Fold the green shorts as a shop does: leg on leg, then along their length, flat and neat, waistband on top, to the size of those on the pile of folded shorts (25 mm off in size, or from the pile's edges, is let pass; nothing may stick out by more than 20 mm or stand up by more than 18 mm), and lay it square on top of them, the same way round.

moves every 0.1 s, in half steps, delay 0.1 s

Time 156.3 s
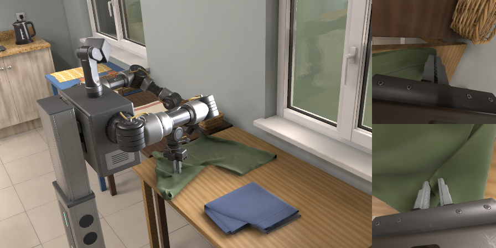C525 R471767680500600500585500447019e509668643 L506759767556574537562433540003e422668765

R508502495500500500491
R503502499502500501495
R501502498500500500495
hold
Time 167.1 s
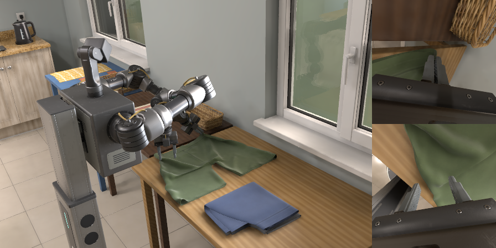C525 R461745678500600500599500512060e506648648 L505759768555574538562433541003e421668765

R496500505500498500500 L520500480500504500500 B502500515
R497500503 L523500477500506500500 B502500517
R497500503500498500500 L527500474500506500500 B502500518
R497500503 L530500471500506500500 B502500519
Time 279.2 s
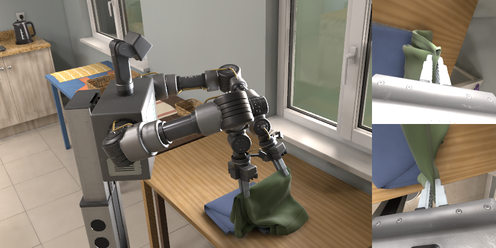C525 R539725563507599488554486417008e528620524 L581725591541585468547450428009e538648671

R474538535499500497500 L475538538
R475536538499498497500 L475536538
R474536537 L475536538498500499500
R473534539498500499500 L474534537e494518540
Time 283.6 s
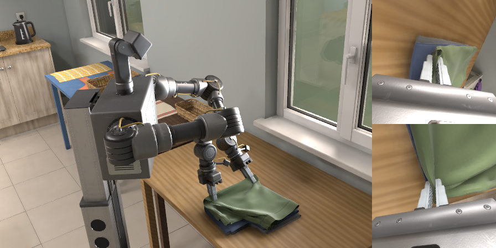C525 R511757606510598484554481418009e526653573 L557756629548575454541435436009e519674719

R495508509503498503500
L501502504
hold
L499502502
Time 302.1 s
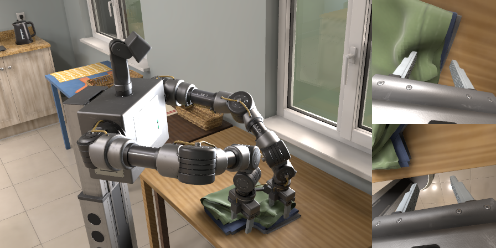C525 R532734534491599514554517418066e498639485 L574755577499599514554512417070e544656612

L509488486
L510482484
L507478486
L503472491
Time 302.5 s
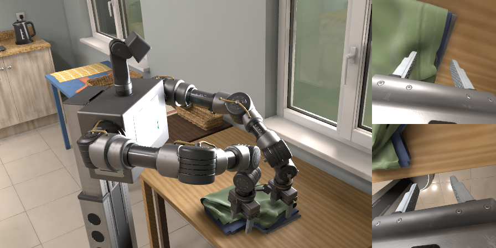C525 R532734534491599514554517418066e498639485 L576753575499599514554512417070e542656609

L501466492
L498464495
L497462497
L496464499
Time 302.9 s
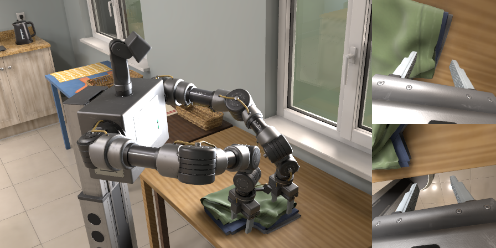C525 R532734534491599514554517418066e498639485 L576746573499599514554512417070e542652608

L496470499
L498480499
hold
hold
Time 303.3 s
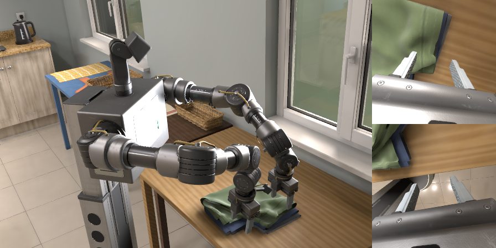C525 R532734534491599514554517418066e498639485 L575741573499599514554512417070e543648609

hold
B500500504
B500500517
B500500535
R502500505 L502500507 B500500551
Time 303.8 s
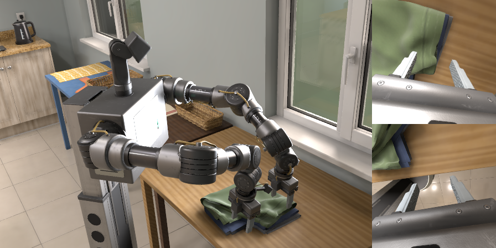C525 R533734535491599514556517419066e500639486 L576741575499599514556512418070e543648611

B500500562
R502498507 B500500565
B500500562
B500500555
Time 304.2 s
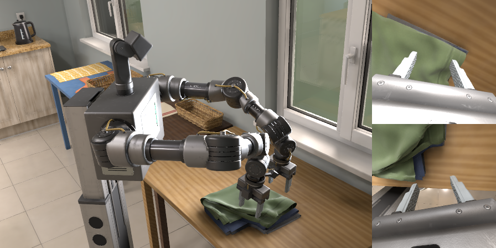C525 R543734556488599512568517429066e519640501 L578741602497599514569512428070e540647632

B500500540
R499500496 L499500497 B500500523
L499500496
hold
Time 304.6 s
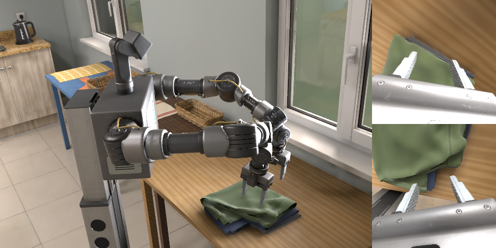C525 R548733571487599511577517438066e531639514 L577741622495599513577512438070e535647647

R499500496
L500500500
R499500502
hold
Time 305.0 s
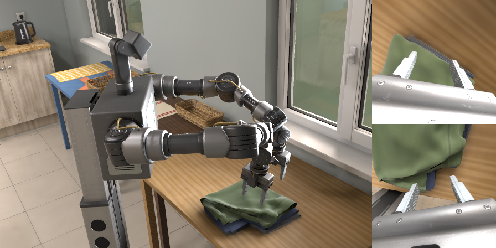C525 R548733570487599511577517438066e531639513 L577741621495599513577512438070e535648646

hold
hold
hold
hold
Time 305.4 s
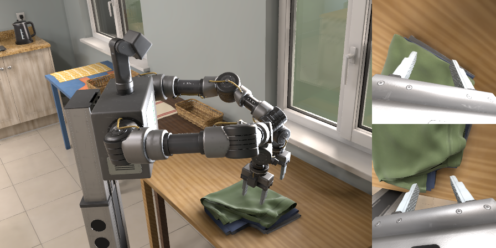C525 R548734570487599511577517438066e531639513 L577741621495599513577512438070e535648646

hold
hold
hold
R487504512498502499500 L492502505498502499490
R473508526497506497500 L483504511499506497500
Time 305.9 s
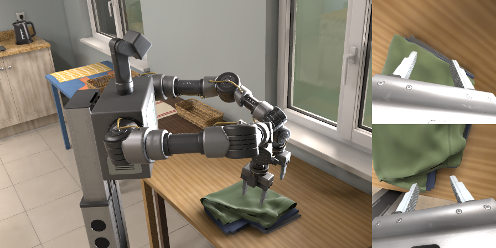C525 R548734570487599511577517438066e531639513 L577741621495599513577512438070e535648646

R455516547493510495500 L472506519497510497500
R442520560492514493500 L462508522494514493500
R433522567492514493500 L457508525492516493500
R433522567492516493500 L457508525494516493500
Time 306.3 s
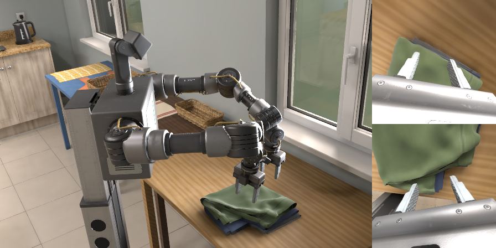C525 R539737579491599507572512432066e533643522 L571743624499599511573508432060e537645661

R433522567492516493500 L457508525493514495500
R433524567492516493500 L457510525493514495500
R433524567492514493500 L457510525494516493500
R430524568492514493500 L454510526494516493500
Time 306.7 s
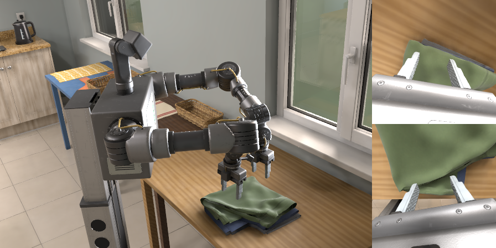C525 R527741591496600503566505425066e534646534 L564744629504600507567503425060e537644670

R431522566492516493500 L454510526494514493500
R434522563492516493500 L458508523493514495500
R447518553494512493500e483512594 L465508519495512496500
R460514539496508494500 L474506514497510497500
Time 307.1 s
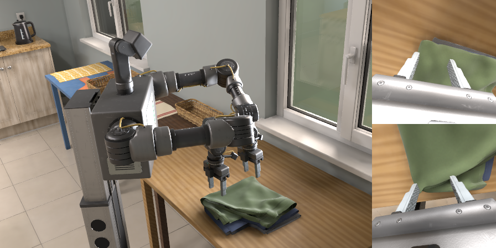C525 R513746605501600497557497418066e532652559 L555746634509600502557496418060e536644683

R480506520 L485504507
R491502507500502500500
hold
hold
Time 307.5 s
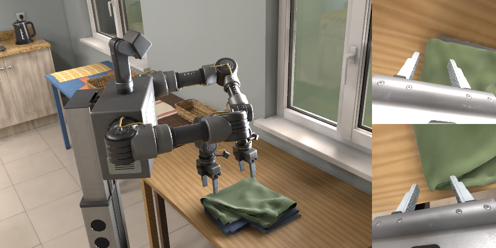C525 R509747609503600496555495416066e531652563 L552747635510599500555494417060e536644685

hold
hold
hold
R499500502
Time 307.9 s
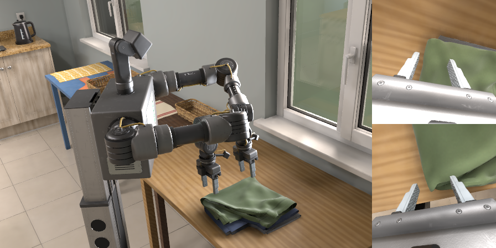C525 R509747609503600496555495416066e531652563 L552747635510599500555495417060e536644685

hold
hold
hold
R500506500 L500506500
R500514500 L500514500
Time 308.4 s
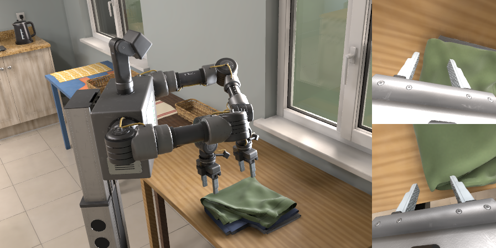C525 R509747609503600496555495416066e531652563 L552747635510599500555495417060e536644685

R500524500 L500524500
R502528501 L500528500
R502530501 L500530500e501516496
R502530501 L500530500
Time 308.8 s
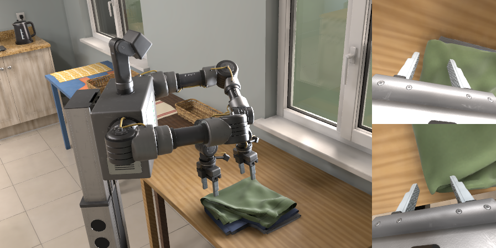C525 R509751610503600496555495416066e530655564 L552751635510599501555495416060e536647684

R501530498 L500528500
R501530498 L500528500
R500526500 L500524500
R501520503 L500520500
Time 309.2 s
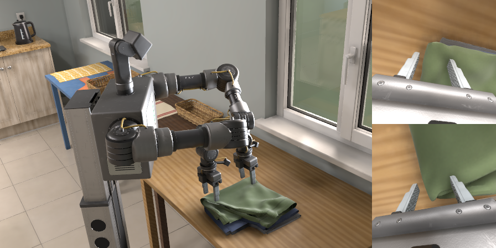C525 R509757609503600496555495416066e530660564 L552757635510599500555495417060e536651683

R502512501 L500512500
R500506500500500500500
L499508502
hold
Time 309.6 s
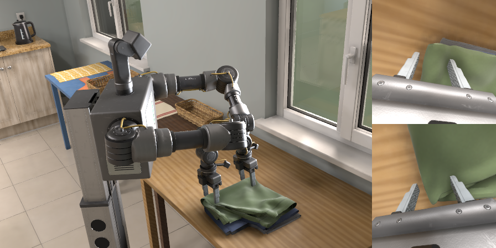C525 R509759609504600495555494416066e530662565 L552759635511599500555494417060e536653683

hold
R500506500496500499500 L499508502500500500500
R502508501491500495500 L500508500496500499500
R499508502488500491500 L500508500494500498500
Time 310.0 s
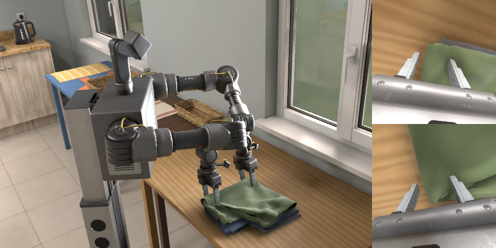C525 R509759609504600494554493416066e529662566 L552759635511599499555493417060e536653684

R499508502488500491500 L499506502492500497500
R500508500488500493500 L500506500495500496500
R500506500488500493500 L500506500495500496500
hold
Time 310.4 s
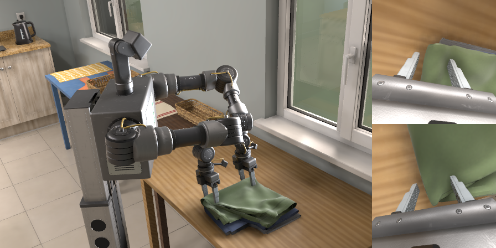C525 R509760609510598485554482417067e526662574 L552759635514599494555487417060e535654688

L500504500
R500504500
hold
hold
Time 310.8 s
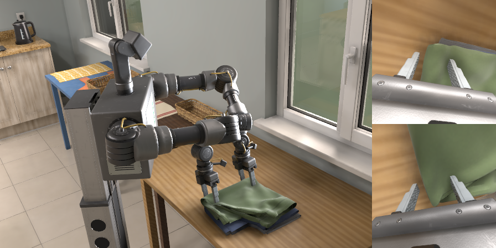C525 R509760609512598482553478418067e525662577 L552759635515599493554486417060e535654689

hold
R504502495502500501474 L503504497500500500478
R508500490 L505502491
R509498486 L507502488
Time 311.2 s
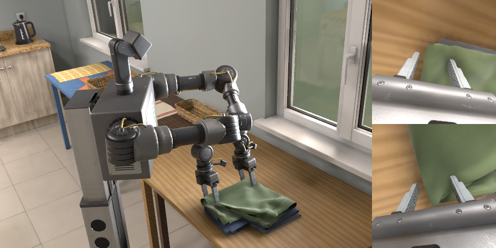C525 R509760609512598482553478418066e525662577 L552759635515599493554485417060e535654689

R509498486 L506502489
R505500491 L505504493
R501502498501500503497
hold
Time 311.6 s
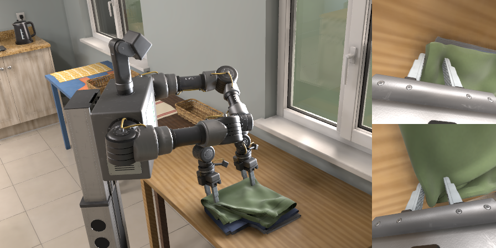C525 R511760607512598482553478418039e526661574 L554759633515599493554485417038e535654687

hold
hold
hold
R503500499509500505490 L503502497507500505490
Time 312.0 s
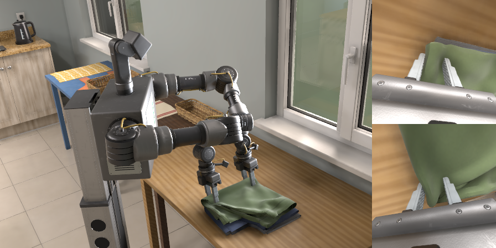C525 R511760607512598482553479418039e526661574 L554759633515599493554486417038e535654687

R504498495516500510490 L504500495512500509490
R505498491520500514495 L505500493516500510490
R505496491522500515500 L505500491516500510490
R505496491522500515500 L505500493516500510500
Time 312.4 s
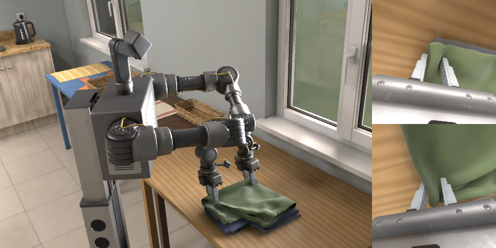C525 R511759607507599490554488417029e529661566 L554758633511599499555493417028e536653682

R505496493520500514497 L504498495514500509500
R504498495512500509490
R503500497505500504500
R500500500502500501509 L500502500502500501500
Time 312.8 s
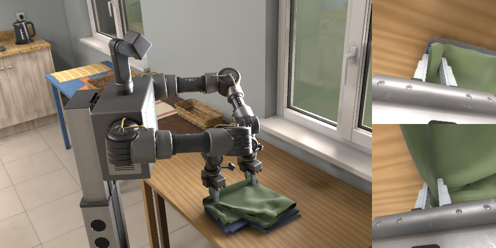C525 R512758605499600502555503416015e532661553 L555758632506600507555503416024e537652674

hold
L501502498502500501497
R501502498 L501502498500500500509
hold
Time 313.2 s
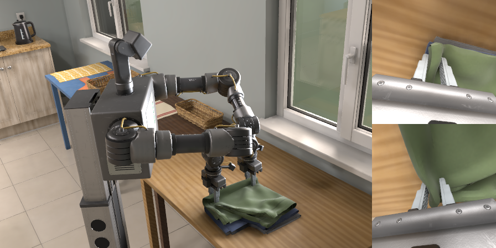C525 R512758606499600503555503416024e532662553 L555758632505600508555503416025e537652673

hold
hold
hold
R501502496500500500490 L501502496500500500490
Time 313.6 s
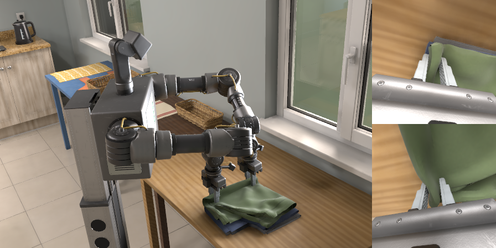C525 R512758606499600503555503416024e532662553 L555758632506600507555503416024e537652674

R504502495500500500490 L505502493500500500490
R505502491500500500490 L505502491500500500490
R505500491500500500490 L505502491502500501492
R503502492500500500493 L505502493500500500492
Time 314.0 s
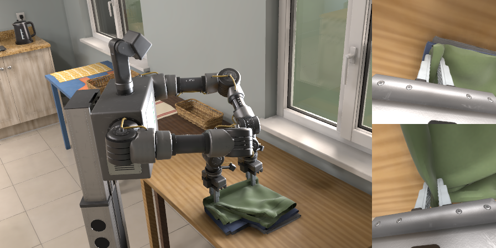C525 R513758605499600503555503416015e533662552 L555758631506600507555503416016e537652673

R501502496499500502493 L501502496500500500494
R501502498499500502495 L501502498500500500494
L501502498500500500495
L501502498500500500495
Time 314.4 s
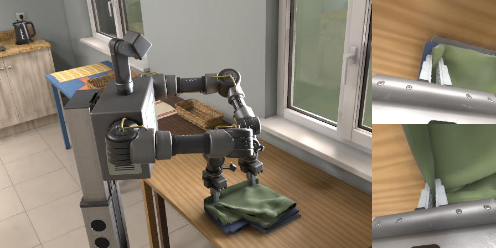C525 R513758604498600503554504416008e533661551 L555758630505600508555504416010e537653672

L501502498500500500495
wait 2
R501494496 L503494497498500499500
R502484494 L504482495
R504468495 L505468493e501472503
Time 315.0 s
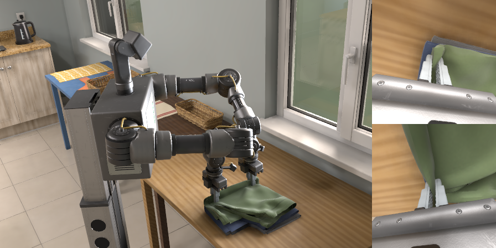C525 R513757604498600503554504416008e533661551 L555757630505600508555504416010e537652672

R505456493 L505454491498500499500e499462502
R505444493 L505444491e499454508
R505436491 L505436493496500499500e497454508
R505432493 L505432493
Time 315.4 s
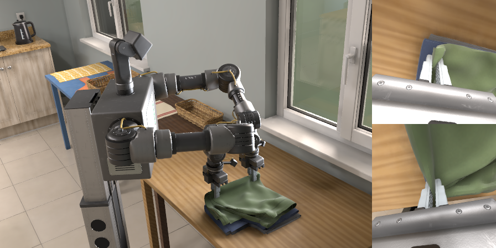C525 R514748602498600503554504416008e534652548 L556748629506600506555502416010e537644673

R504430495 L505430493497500497500
R502430494 L505430493
R502430494e495434490 L502430494
R502430494502500501500e491418490 L501430496
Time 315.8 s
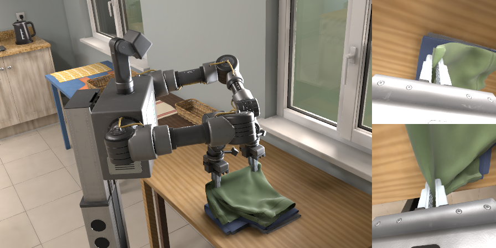C525 R515736601498600503554504416008e534644546 L557736628508600505555500416010e536636675

R501430496e490418488 L501430498
R501428496e489428483 L503430497
R499432496501500503500e488442481 L501432496
R502430494 L501430496
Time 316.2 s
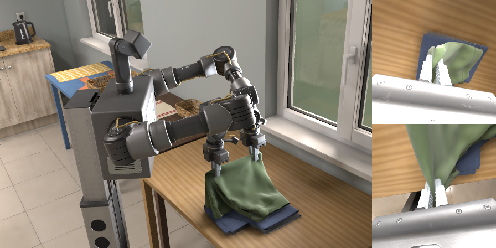C525 R515723601498600504554505416008e532629544 L558723627508600505555500416010e534627675

R502430494501498503500 L501428496
R501430496 L501430498
R501430498501500503500 L503430499e479440494
R501432498 L503432499e472430490
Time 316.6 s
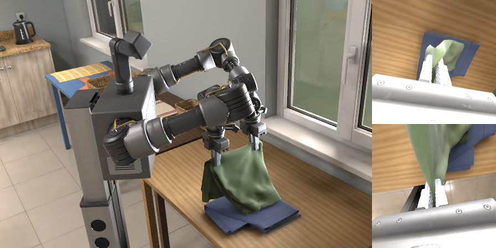C525 R516709600497600505555506417008e529619540 L558709626508600505555500416010e532618676

R501432498502500501500 L501430498
R499438497502500501500 L499438497
R499446497502500501500 L500446500
R500460500 L502458501
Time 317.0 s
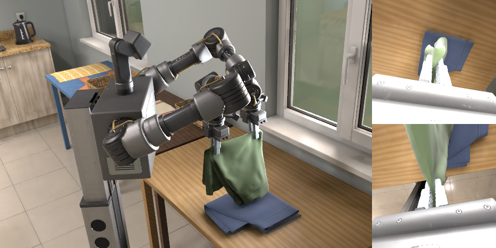C525 R516695599496600507555508417008e525609535 L558695626508600505555500416010e526605675

R500472500 L502470501
R500484500 L500484500
hold
hold
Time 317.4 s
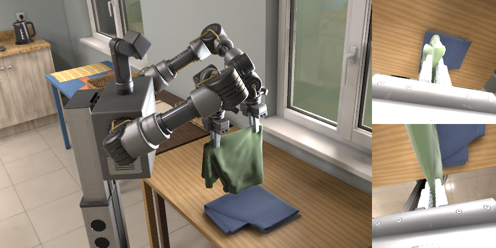C525 R516690599496600507554508417008e524606534 L558690626507600505555500416010e525603675

hold
hold
hold
R498500499502500501500
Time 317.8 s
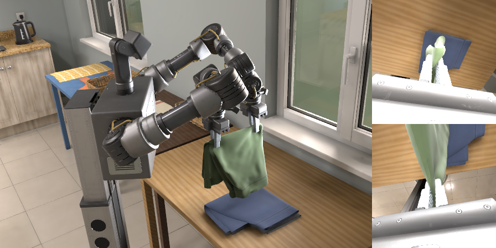C525 R516690599496600507554508417008e524606534 L559690626507600505555500416010e525603675

hold
hold
hold
hold
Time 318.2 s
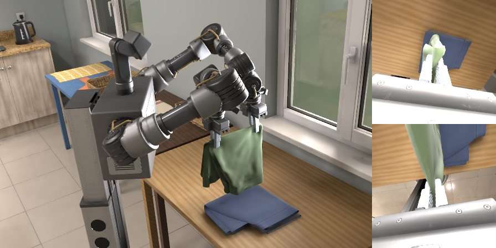C525 R516690599495600508554509417008e524607534 L558690626507600505555500416010e525603675

hold
hold
hold
hold
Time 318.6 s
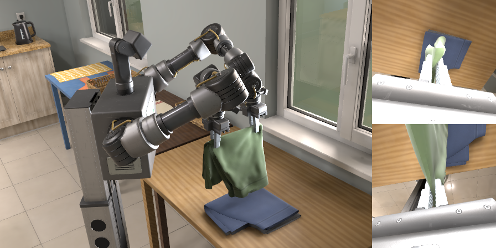C525 R516690599495600508554509417008e524607534 L558690626507600505555500416010e525603675

hold
hold
hold
hold
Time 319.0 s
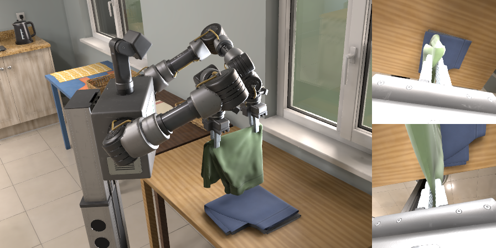C525 R516690599495600508554509417008e524607534 L558690626507600505555500416010e525603675

hold
hold
hold
hold
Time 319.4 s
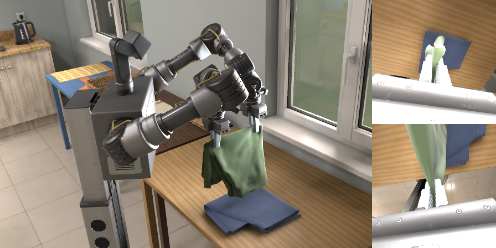C525 R516690599495600508554509417008e524607534 L558690626507600505555500416010e525603675

hold
hold
hold
hold
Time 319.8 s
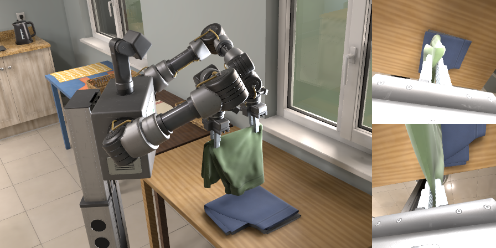C525 R516690599495600508554509417008e524607534 L558690626507600505555500416010e525603675

hold
hold
hold
hold
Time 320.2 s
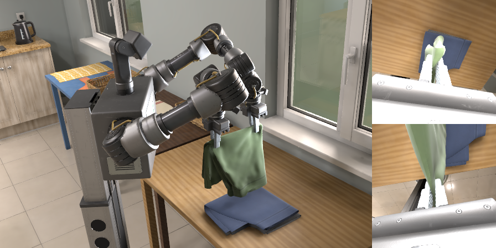C525 R516690599495600508554509417008e524607534 L558690626507600505555500416010e525603675

hold
hold
hold
hold
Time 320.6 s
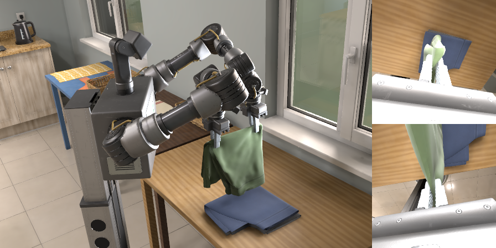C525 R516690599495600508554509417008e524607534 L558690626507600505555500416010e525603675

hold
hold
hold
hold
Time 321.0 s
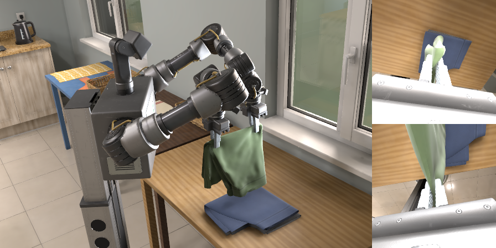C525 R516690599495600508554509417008e524607534 L558690626507600505555500416010e525603675

hold
hold
hold
hold
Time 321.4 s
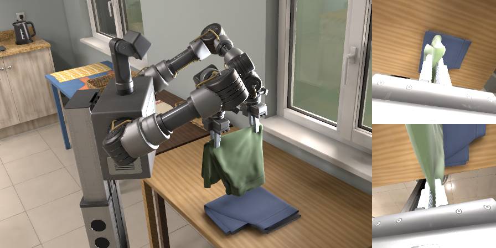C525 R516690599495600508554509417008e524607534 L558690626507600505555500416010e525603675

hold
hold
hold
hold
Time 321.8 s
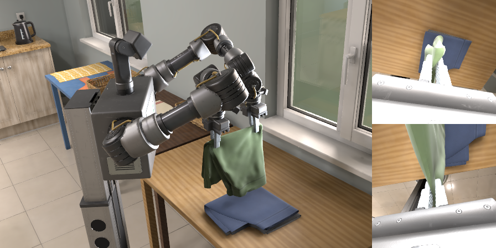C525 R516690599495600508554509417008e524607534 L558690626507600505555500416010e525603675

B500500502
B500500512
B500500527
R499498504 L501498504 B500500542
